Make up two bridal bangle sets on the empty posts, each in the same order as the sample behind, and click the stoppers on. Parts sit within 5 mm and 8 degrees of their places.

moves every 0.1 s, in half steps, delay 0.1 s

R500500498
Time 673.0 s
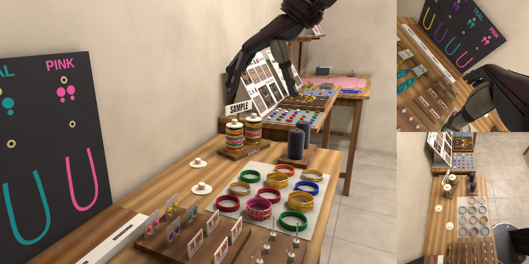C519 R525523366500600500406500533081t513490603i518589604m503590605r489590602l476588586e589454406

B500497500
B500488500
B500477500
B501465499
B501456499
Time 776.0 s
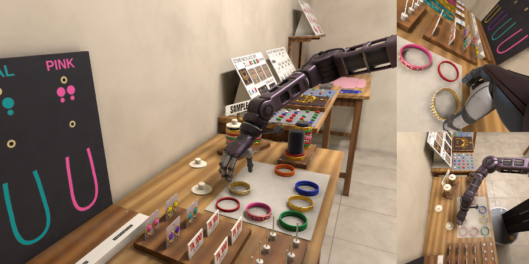C519 R527599441500600500418500443073t513496605i518582605m503582605r489582602l477582589e601529481

R500500498
hold
R502512498
R502534500
R502550500
R502550500
R500536500
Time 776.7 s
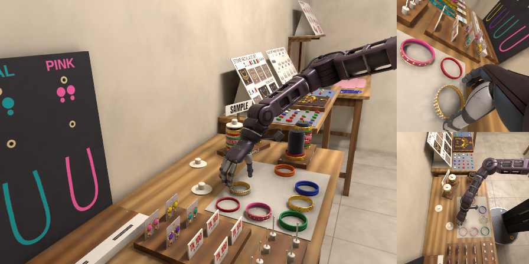C519 R527605442500600500418500443073t513496605i518582605m503582605r489582602l477582589e600533480

R500518498
hold
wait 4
R502498498
hold
R502498500
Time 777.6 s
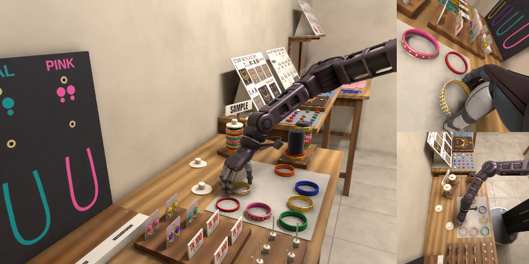C519 R527610442500600500418500443073t513496605i518582605m503582605r489582602l477582589e600536478

hold
R502498498
hold
Rt500505500i500494500m500495500r500495500l500496502
hold
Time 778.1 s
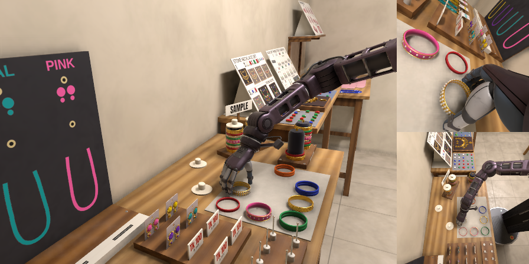C519 R527610442500600500418500443073t513496605i518582605m503582605r489582602l477582589e600536478

Ri500494500m500495500l500496502
Rt500504500i500496500m500495500r500496500l500497501
Rt500503500i500498500m500499500r500494500l500495501
Rt500507501i500496501m500499500
Rt500512501i500493501m500499500
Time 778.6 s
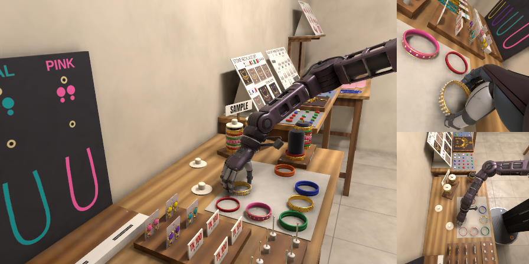C519 R527610442500600500418500443063t513501604i518577605m503576605r489574602l477574592e600536478

Rt500512501
R502488500t501512500i500491500m500497500r500499500l500499500
R506468501t501511500
R519446512r500499500
R539432530e541452546
